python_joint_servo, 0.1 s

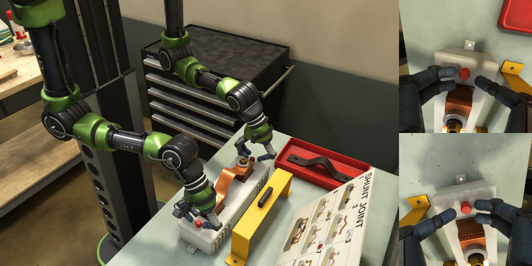R joints -11 -13 108 -11 -61 -161, 430 -168 949, -7 0 -100, -99 9 7, 26, tips 0 -22 130, 12 21 131, -12 21 131. L joints -16 -12 107 -14 -62 -156, 430 142 949, -7 -1 -100, 99 9 -7, 26, tips 0 22 129, 12 -21 131, -12 -21 130. Torso joints 816. Base. Camera 755 -584 1683, -47 63 -62, 81 58 -2
right.servo_j([-0.196, -0.221, 1.880, -0.194, -1.058, -2.813])
right.gripper.move(0.026)
right.move_thumb(0.000, -0.022, 0.130)
right.move_index(0.012, 0.021, 0.131)
right.move_middle(-0.012, 0.021, 0.131)
left.servo_j([-0.275, -0.203, 1.868, -0.237, -1.080, -2.726])
left.gripper.move(0.026)
left.move_thumb(0.000, 0.022, 0.129)
left.move_index(0.012, -0.021, 0.131)
left.move_middle(-0.012, -0.021, 0.130)
torso.move(0.816)
base.move(0.000, 0.000, 0.000)

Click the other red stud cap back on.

right.servo_j([-0.195, -0.223, 1.851, -0.196, -1.024, -2.805])
right.move_middle(-0.012, 0.020, 0.130)
left.servo_j([-0.277, -0.204, 1.831, -0.248, -1.044, -2.712])
left.move_thumb(0.000, 0.022, 0.130)
base.move(0.000, 0.000, 0.001)
